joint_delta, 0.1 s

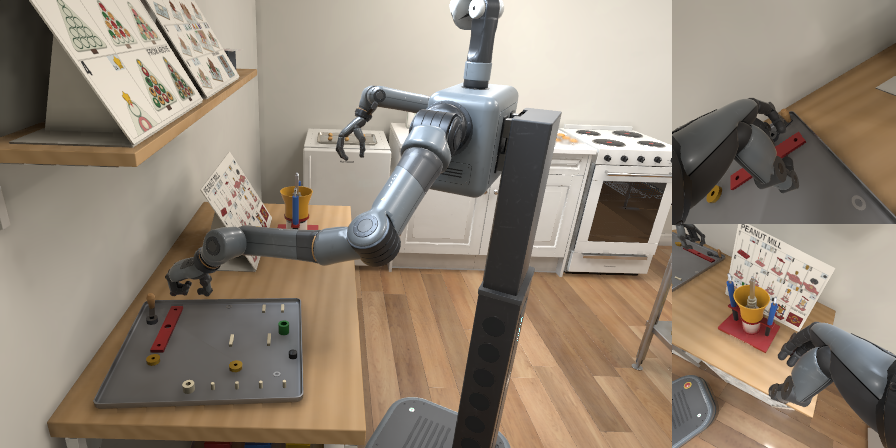R joints 24 72 -20 116 88 -73 13, 514 -256 273, -32 13 -94, 83 51 -21, 40, tips 17 18 124, 26 75 125, 6 75 124, -15 75 121. L joints 1 53 -11 84 41 -37 38, 571 518 77, 16 -18 -97, -91 -42 -8, 23, tips 17 -19 107, 26 -74 109, 6 -43 75, -13 -40 66. Torso joints 839. Base. Camera -257 1271 739, 44 -81 -40, -87 -49 3

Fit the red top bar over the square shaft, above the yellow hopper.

R500500500499500500500499t500500500i500500500m500500500r500500500 L553466504393422454575499t500500500i500500500m500500500r500500500 B500500500
